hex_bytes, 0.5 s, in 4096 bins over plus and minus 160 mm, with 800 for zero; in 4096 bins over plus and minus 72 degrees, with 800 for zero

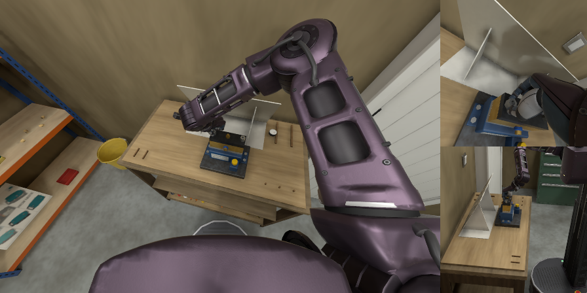R -28 460 366, 0 100 1, 55 -1 83, 3, tips 7 29 104, 14 52 105, 5 38 52, -8 36 47, -18 35 43. Base. Head 0 57. Camera 653, 0 84 54, 100 0 0

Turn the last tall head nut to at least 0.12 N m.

8018028047FE802941FFF800800800800800800800800800800800800800800800800800800800800
